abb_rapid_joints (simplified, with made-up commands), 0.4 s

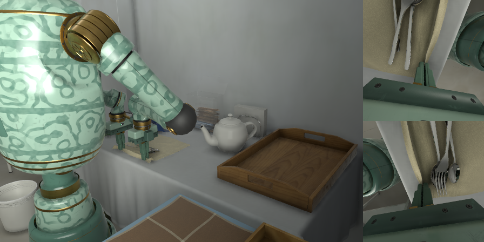R joints 42 25 -79 108 76 -110 24, 312 -69 13, -1 1 -100, 100 -1 -1, 2. L joints 44 29 -82 111 75 -107 23, 314 90 13, 1 0 -100, -100 1 -1, 2. Torso joints 347. Base. Camera -334 -904 495, 68 66 -31, 68 -73 -5
T_ROB_R: MoveAbsJ [42.1,25.1,-79.4,108.5,75.5,-110.2,24.3], v10, fine, tool0;
T_ROB_R: g_MoveTo 1.9;
T_ROB_L: MoveAbsJ [44.3,29.3,-82.0,110.8,74.9,-106.5,22.6], v10, fine, tool0;
T_ROB_L: g_MoveTo 1.9;
Set_torso [346.8];
Set_base [0.0,0.0,0.0];

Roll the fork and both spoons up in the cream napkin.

T_ROB_R: MoveAbsJ [42.2,25.1,-79.3,108.0,75.5,-109.9,23.8], v10, fine, tool0;
T_ROB_R: g_MoveTo 0.0;
T_ROB_L: MoveAbsJ [44.3,29.1,-81.9,110.3,74.8,-106.3,22.6], v10, fine, tool0;
T_ROB_L: g_MoveTo 0.0;
Set_base [0.3,0.0,0.0];
